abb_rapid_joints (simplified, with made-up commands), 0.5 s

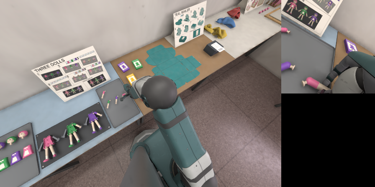R joints -85 51 108 -17 14, 92 575 825, -14 6 -99, 28 96 1, 3, tips 15 33 124, 16 58 125, 6 44 72. Torso joints 673. Base. Head 53 66. Camera -24 221 1601, 24 33 -91, 80 -60 0
MoveAbsJ [-84.6,50.6,107.7,-17.0,13.9], v10, fine, tool0;
g_MoveTo 3.1;
Set_thumb [15.1,32.9,124.3];
Set_index [15.8,58.1,125.2];
Set_middle [6.5,43.9,71.9];
Set_torso [672.6];
Set_base [0.0,0.0,0.0];
Set_head [53.3,65.9];

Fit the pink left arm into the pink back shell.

MoveAbsJ [-84.6,47.0,109.2,-15.0,14.2], v50, fine, tool0;
g_MoveTo 0.0;
Set_thumb [16.0,40.5,122.7];
Set_index [16.7,51.4,123.6];
Set_middle [6.5,44.1,66.9];
Set_base [0.2,0.0,0.0];
Set_head [53.2,65.9];
